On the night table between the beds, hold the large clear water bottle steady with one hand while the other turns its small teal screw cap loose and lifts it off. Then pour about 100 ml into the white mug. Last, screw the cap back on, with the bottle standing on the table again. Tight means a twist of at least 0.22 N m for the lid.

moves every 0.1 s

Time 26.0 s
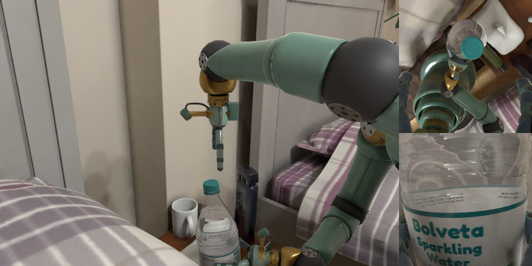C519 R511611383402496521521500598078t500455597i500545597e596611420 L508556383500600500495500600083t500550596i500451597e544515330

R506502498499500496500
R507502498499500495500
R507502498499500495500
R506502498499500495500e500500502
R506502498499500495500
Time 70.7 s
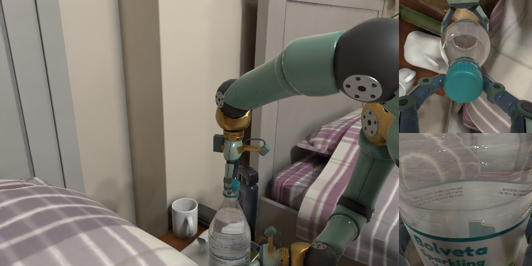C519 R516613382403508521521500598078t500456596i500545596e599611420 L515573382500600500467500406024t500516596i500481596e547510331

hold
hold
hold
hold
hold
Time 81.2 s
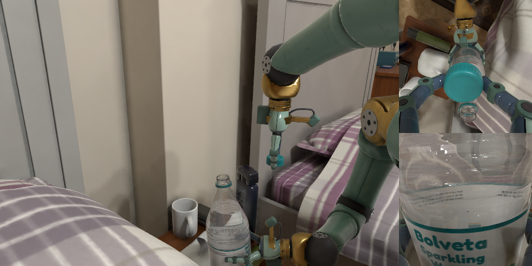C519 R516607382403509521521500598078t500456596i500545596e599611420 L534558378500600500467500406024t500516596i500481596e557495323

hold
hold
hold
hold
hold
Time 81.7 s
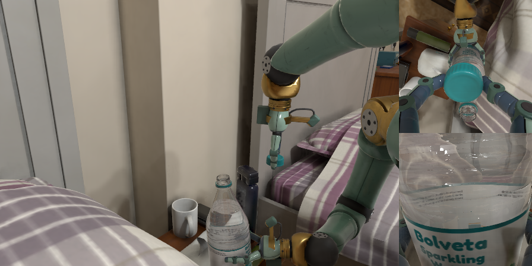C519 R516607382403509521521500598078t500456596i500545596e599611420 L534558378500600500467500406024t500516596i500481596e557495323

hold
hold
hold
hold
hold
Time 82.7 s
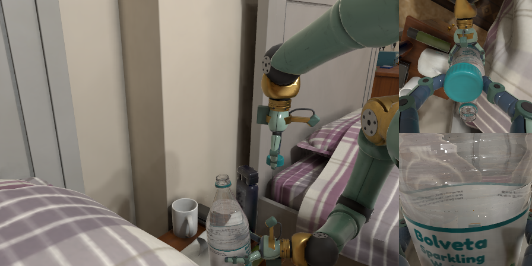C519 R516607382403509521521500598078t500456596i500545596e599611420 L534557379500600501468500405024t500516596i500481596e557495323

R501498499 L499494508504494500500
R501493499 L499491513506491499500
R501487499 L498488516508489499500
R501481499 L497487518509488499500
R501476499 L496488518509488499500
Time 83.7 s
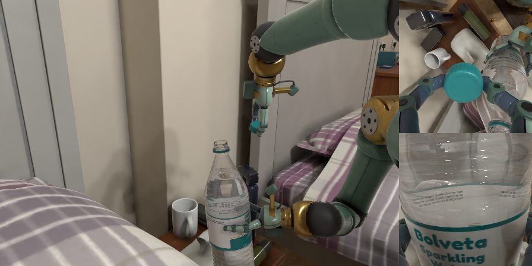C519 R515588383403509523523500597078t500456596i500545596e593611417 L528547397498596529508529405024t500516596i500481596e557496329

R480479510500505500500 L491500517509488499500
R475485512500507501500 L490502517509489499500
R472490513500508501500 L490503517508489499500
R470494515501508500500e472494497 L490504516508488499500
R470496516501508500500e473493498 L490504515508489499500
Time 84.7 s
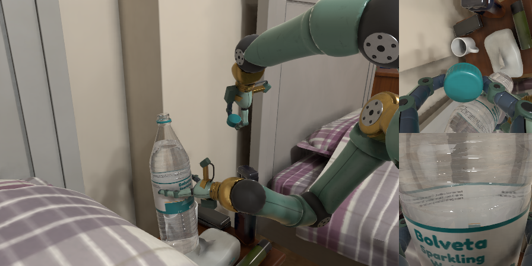C519 R484581402414509550550500587078t500456596i500545596e568606412 L518549412488587548538549422024t500516596i500481596e555502337

R478498527500508500500
R480498528500508501500
R481499529500508501500
R482499529499508502500
R482500529498508503500
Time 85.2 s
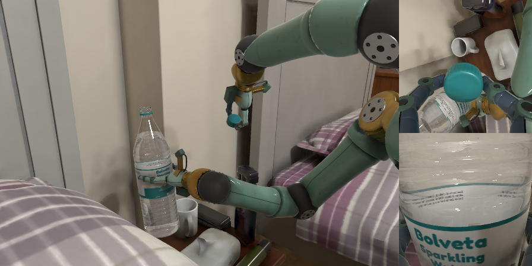C519 R472582419422508563563502578078t500456596i500545596e560601414 L518549412488587548538549422024t500516596i500481596e555501337

R485501527496507505500
R488502524494505508500
R492502519493503509500
R495502514492502510500
R497502511492502510500
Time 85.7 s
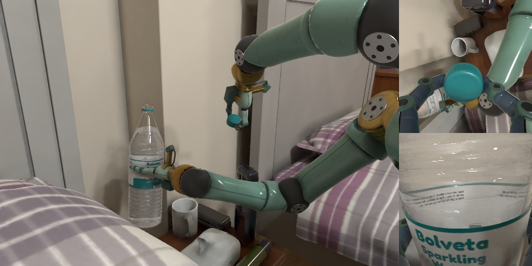C519 R465584432428506569568522570078t500458596i500547596e557598414 L518549412488587548538549422024t500516596i500481596e555501336

R497503509492502510500t500550489 Lt500474486i500539470
R498503507492502510500e496496502
R499503504492502510500
R500502502492502510500
R500502499492501510500
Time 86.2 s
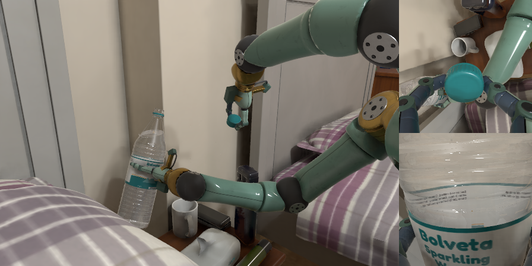C519 R464587435429504571565543563078t500460597i500549595e556597414 L518549412488587548538549422024t500517596i500482596e555501336

R500502496493502510500t500546490i500436485
R500502495493502509500t500544490
R500502494492502509500t500541491i500434488
R500502493492502510500
R499501492492502510500t500537491i500432490
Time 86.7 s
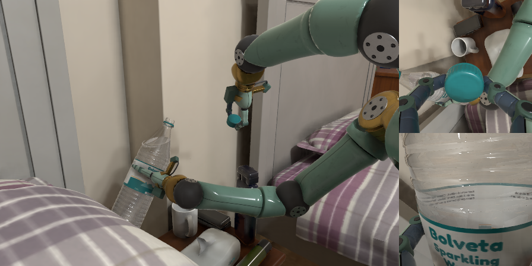C519 R463590433431502573558562553078t500468599i500556591e555598410 L518549412488587548538549422024t500517596i500482596e555501336

R499501492493501509500
R499502492493501509500
R499503492493502509500
R498502493494502508500t500533491i500428491
R498501494494501508500
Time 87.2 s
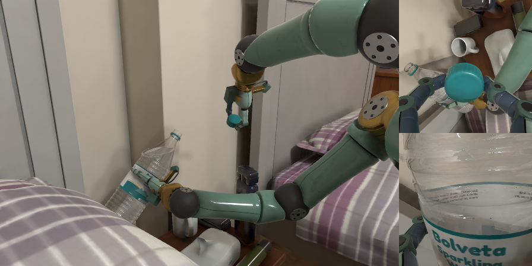C519 R462592429433501575549576542078t500470599i500558589e553597406 L518549412488587548538549422024t500517596i500482596e555501336

R498501495494501508500i500427490
R499501495495501507500
R499501495495501506500i500425489
R498501496495501506500
R498500497496501506500t500532490i500424487
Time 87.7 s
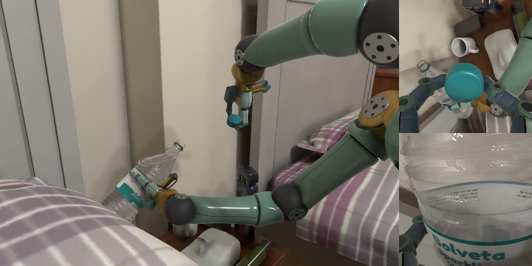C519 R460594427435501576540585534078t500470599i500558589e551595403 L518549412488587548538549422024t500517596i500482596e555501336

R499500497496501506500
R500500497496501505500i500423485
R500499498497501504500
Rt500536487i500424487
hold
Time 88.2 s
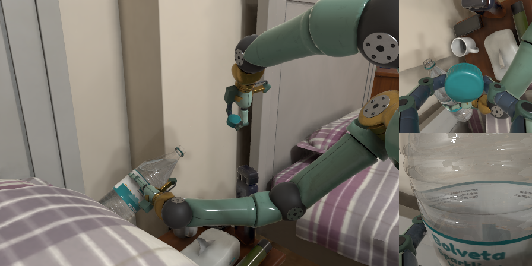C519 R459595426436500577535589529078t500470599i500558589e550594402 L518549412488587548538549422024t500517596i500482596e555501336

hold
hold
hold
hold
L503500498
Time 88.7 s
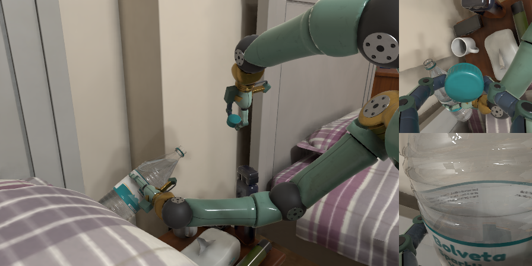C519 R459595426436501577535589529077t500470599i500558589e550594402 L518549412488587548538549422024t500517596i500482596e555501336

hold
L502501499
hold
hold
hold
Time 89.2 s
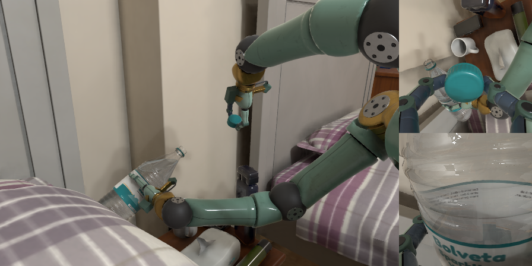C519 R459595426436501577535589529077t500470599i500558589e550594402 L519549412488587548538549422024t500517596i500482596e555501336

hold
hold
hold
hold
hold
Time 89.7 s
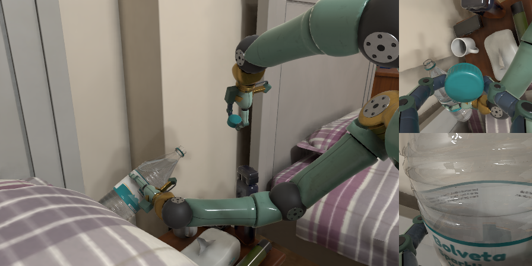C519 R459595426436501577535589529077t500470599i500558589e550594402 L519549412488587548538549422024t500517596i500482596e555501336

hold
hold
hold
hold
hold
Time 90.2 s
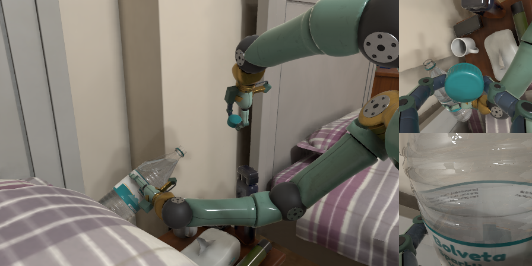C519 R459595426436501577535589529077t500470599i500558589e550594402 L519549412488587548538549422024t500517596i500482596e555501336

hold
hold
hold
hold
hold
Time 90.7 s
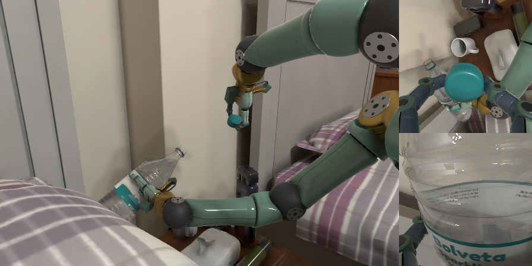C519 R459595426436501577535589529077t500470599i500558589e550594402 L519549412488587548538549422024t500517596i500482596e555501336

hold
hold
hold
hold
hold
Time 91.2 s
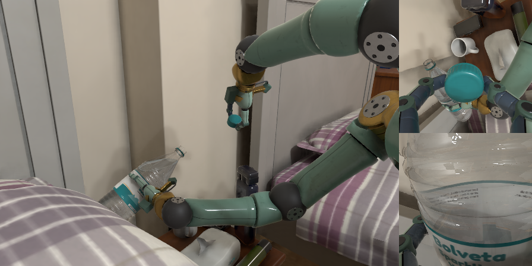C519 R459595426436501577535589529077t500470599i500558589e550594402 L519549412488587548538549422024t500517596i500482596e555501336

hold
hold
hold
hold
hold
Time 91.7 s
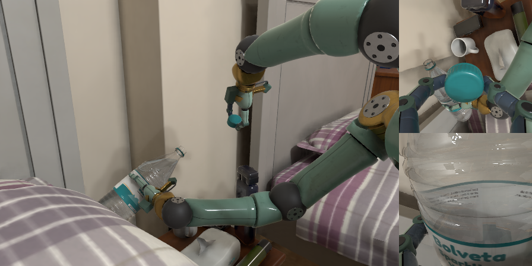C519 R459595426436501577535589529077t500470599i500558589e550594402 L519549412488587548538549422024t500517596i500482596e555501336

hold
hold
hold
hold
hold
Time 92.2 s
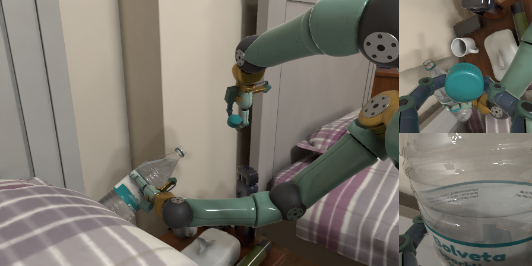C519 R459595426436501577535589529077t500470599i500558589e550594402 L519549412488587548538549422024t500517596i500482596e555501336

hold
hold
hold
hold
hold
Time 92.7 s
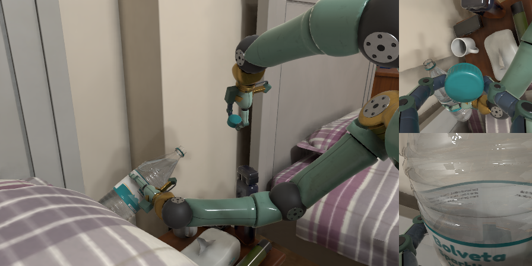C519 R459595426436501577535589529077t500470599i500558589e550594402 L519549412488587548538549422024t500517596i500482596e555501336

hold
hold
hold
Lt500472485
hold
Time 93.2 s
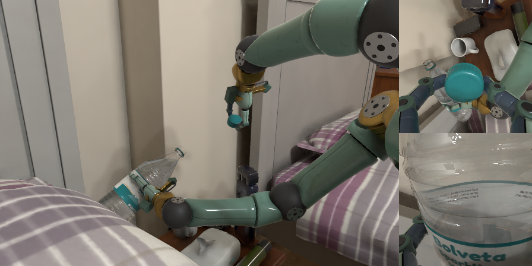C519 R459595426436501577535589529077t500470599i500558589e550594402 L519549412488587548538549422024t500517596i500482596e555501336

hold
hold
hold
hold
hold
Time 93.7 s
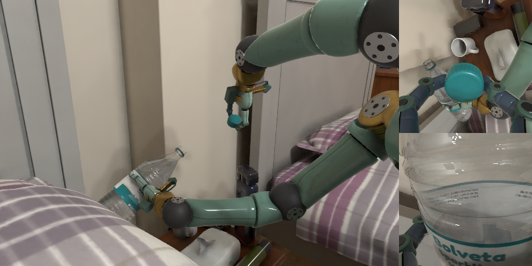C519 R459595426436501577535589529077t500470599i500558589e550594402 L519549412488587548538549422024t500517596i500482596e555501336

hold
hold
hold
hold
hold
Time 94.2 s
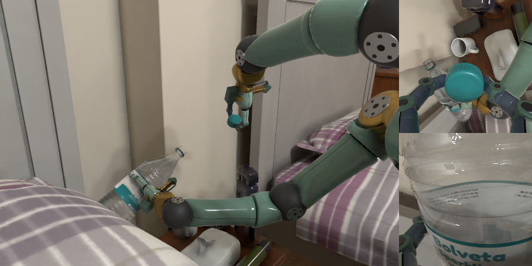C519 R459595426436501577535589529077t500470599i500558589e550594402 L519549412488587548538549422024t500517596i500482596e555501336

hold
hold
hold
hold
hold
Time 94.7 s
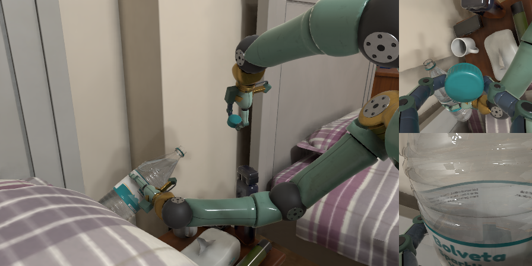C519 R459595426436501577535589529077t500470599i500558589e550594402 L519549412488587548538549422024t500517596i500482596e555501336

hold
hold
hold
hold
hold
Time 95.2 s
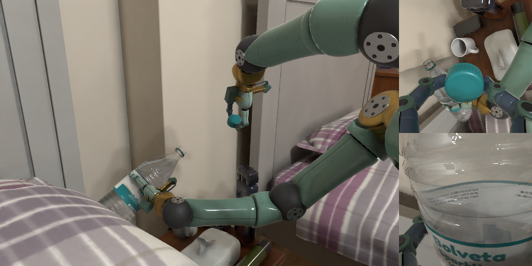C519 R459595426436501577535589529077t500470599i500558589e550594402 L519549412488587548538549422024t500517596i500482596e555501336

hold
hold
hold
hold
hold
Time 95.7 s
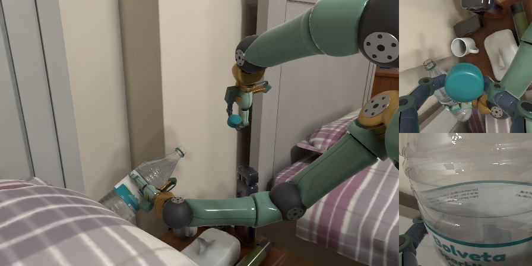C519 R459595426436501577535589529077t500470599i500558589e550594402 L519549412488587548538549422024t500517596i500482596e555501336

hold
hold
hold
hold
hold
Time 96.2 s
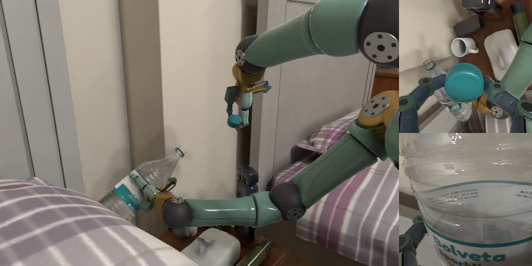C519 R459595426436501577535589529077t500470599i500558589e550594402 L519549412488587548538549422024t500517596i500482596e555501336

hold
hold
hold
hold
hold
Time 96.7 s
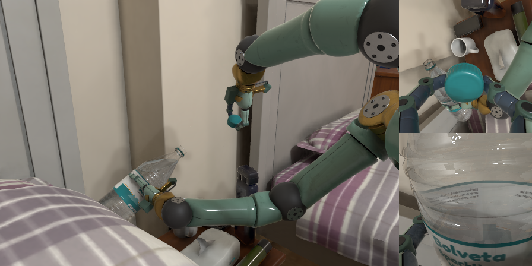C519 R459595426436501577535589529077t500470599i500558589e550594402 L519549412488587548538549422024t500517596i500482596e555501336

hold
hold
hold
hold
hold
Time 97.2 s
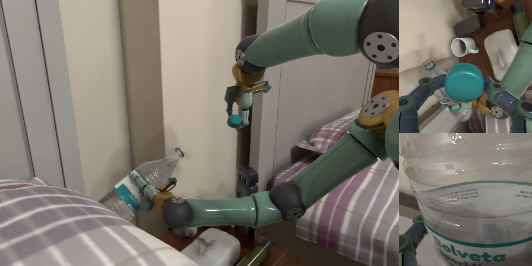C519 R459595426436501577535589529077t500470599i500558589e550594402 L519549412488587548538549422024t500517596i500482596e555501336

hold
hold
hold
hold
hold
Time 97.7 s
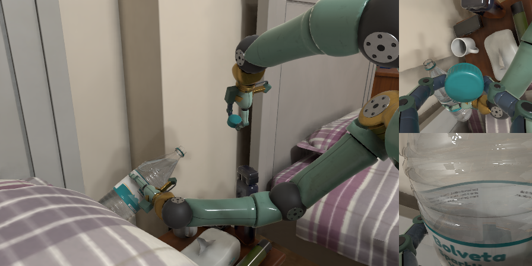C519 R459595426436501577535589529077t500470599i500558589e550594402 L519549412488587548538549422024t500517596i500482596e555501336

hold
hold
hold
hold
hold
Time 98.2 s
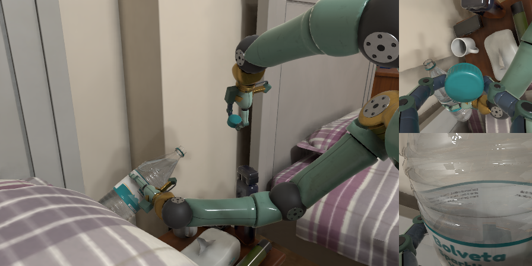C519 R459595426436501577535589529077t500470599i500558589e550594402 L519549412488587548538549422024t500517596i500482596e555501336

hold
hold
hold
hold
hold
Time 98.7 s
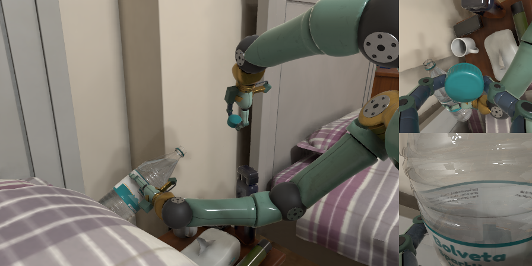C519 R459595426436501577535589529077t500470599i500558589e550594402 L519549412488587548538549422024t500517596i500482596e555501336

hold
hold
hold
hold
hold
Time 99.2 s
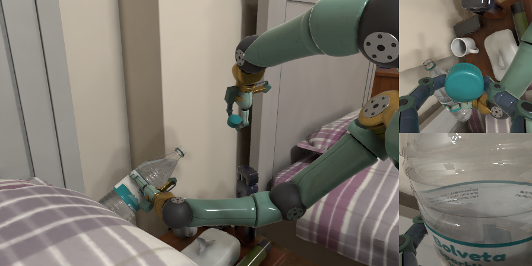C519 R459595426436501577535589529077t500470599i500558589e550594402 L519549412488587548538549422024t500517596i500482596e555501336

hold
hold
hold
hold
hold
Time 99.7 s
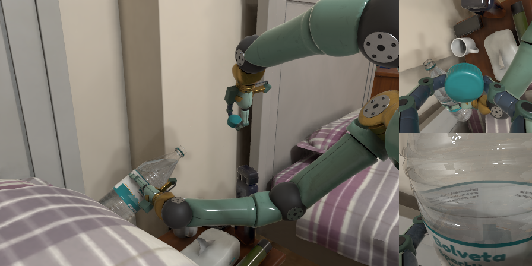C519 R459595426436501577535589529077t500470599i500558589e550594402 L519549412488587548538549422024t500517596i500482596e555501336

hold
hold
hold
hold
hold
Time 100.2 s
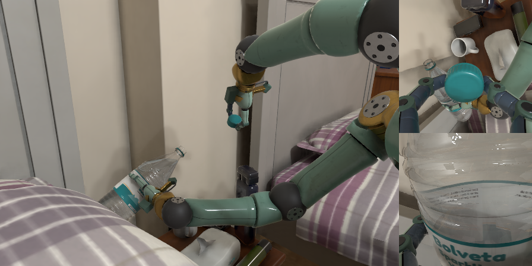C519 R459595426436501577535589529077t500470599i500558589e550594402 L519549412488587548538549422024t500517596i500482596e555501336

hold
hold
hold
Lt500472484i500538471
hold
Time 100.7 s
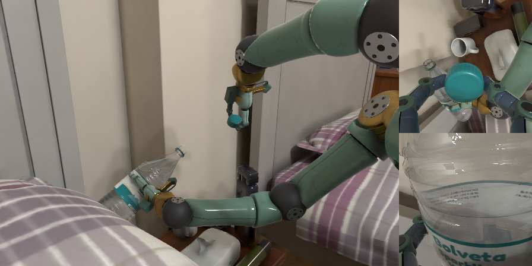C519 R459595426436501577535589529077t500470599i500558589e550594402 L519549412488587548538549422024t500517596i500482596e555501336

hold
hold
hold
hold
hold
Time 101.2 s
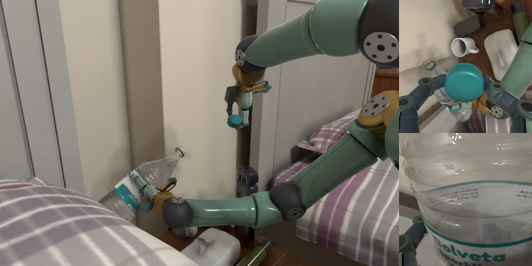C519 R459595426436501577535589529077t500470599i500558589e550594402 L519549412488587548538549422024t500517596i500481596e555501336

hold
hold
hold
hold
hold
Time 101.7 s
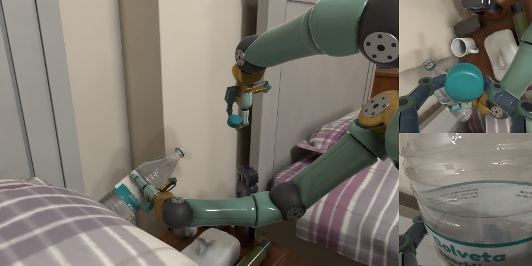C519 R459595426436501577535589529077t500470599i500558589e550594402 L519549412488587548538549422024t500517596i500481596e555501336

hold
hold
hold
hold
R501498499
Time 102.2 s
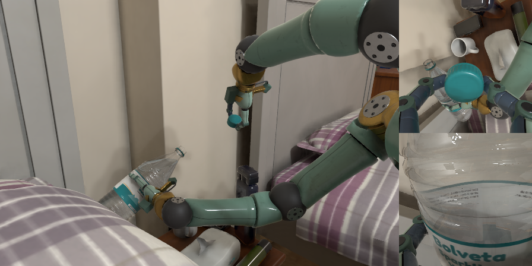C519 R459595426436501577535589529077t500470599i500558589e550594402 L519549412488587548538549422024t500517596i500481596e555501336

R500498499499499502500
R500498499499499503500
R500499500
R499500500499499503500
R499500500499498504500
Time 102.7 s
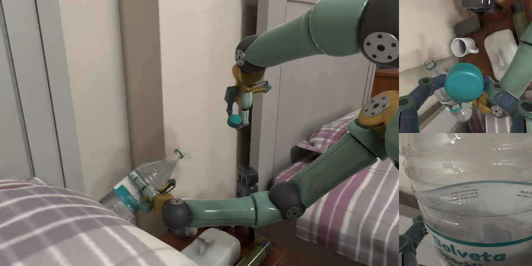C519 R458596426435500576532590528077t500470599i500558589e550594402 L519549412488587548538549422024t500517596i500481596e555501336

R499500500499498504500
R498500500499499503500
R498500500498499504500
R499501500498498504500
R499501500498498504500
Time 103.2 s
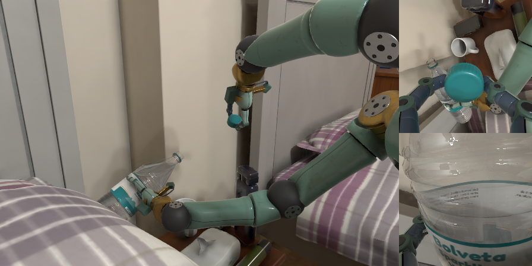C519 R457598427433498574528592527077t500470599i500558589e549593403 L519549412488587548538549422024t500517596i500481596e555501336

R498501500499499504500
R499501500499499504500
R500500500498499503500
R500500500498499503500
R500499500
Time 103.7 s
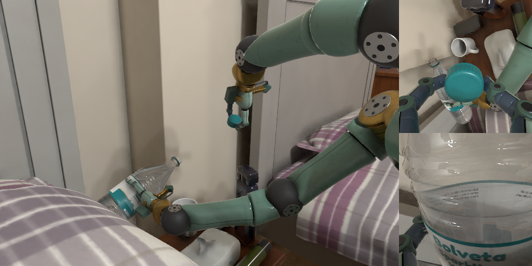C519 R456600427431497572523594526077t500470599i500558589e548592403 L519549412488587548538549422024t500517596i500481596e555501336

R501499499
R501498499499500502500
hold
hold
R501497499500500502500
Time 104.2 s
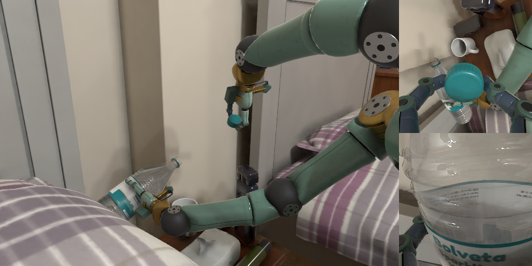C519 R456600427431497572523594526077t500470599i500558589e548592403 L519549412488587548538549422024t500517596i500481596e555501336

hold
hold
hold
hold
hold
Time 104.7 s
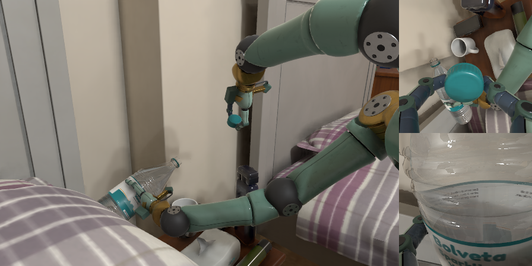C519 R456600427431496572522594526077t500470599i500558589e548592403 L519549412488587548538549422024t500517596i500481596e555501336

hold
hold
hold
hold
hold
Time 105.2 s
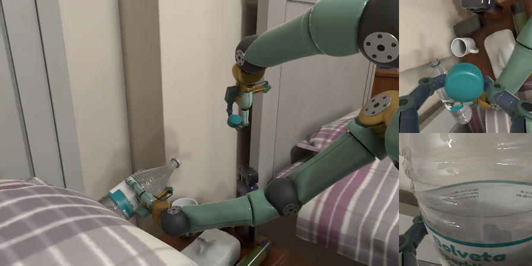C519 R456600427431496572522594526077t500470599i500558589e548592403 L519549412488587548538549422024t500517596i500481596e555501336

hold
hold
hold
hold
hold
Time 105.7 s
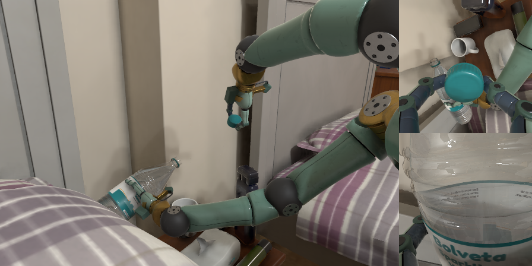C519 R456600427431496572522594526077t500470599i500558589e548592403 L519549412488587548538549422024t500517596i500481596e555501336

hold
hold
hold
hold
hold
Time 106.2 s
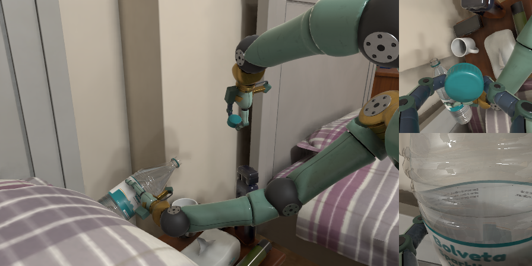C519 R456600427431496572522594526077t500470599i500558589e548592403 L519549412488587548538549422024t500517596i500481596e555501336

hold
hold
hold
hold
hold
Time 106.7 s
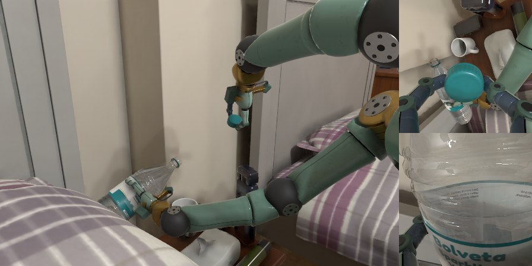C519 R456600427431496572522594526077t500470599i500558589e548592403 L519549412488587548538549422024t500517596i500481596e555501336

hold
hold
hold
hold
hold
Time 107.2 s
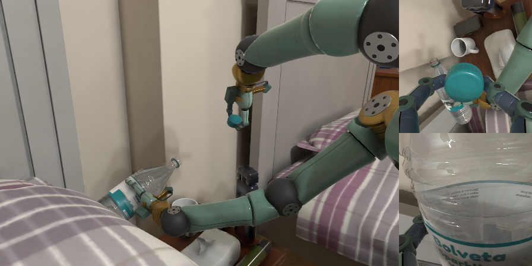C519 R456600427431496572522594526077t500470599i500558589e548592403 L519549412488587548538549422024t500517596i500481596e555501336

hold
hold
hold
hold
Li500538472
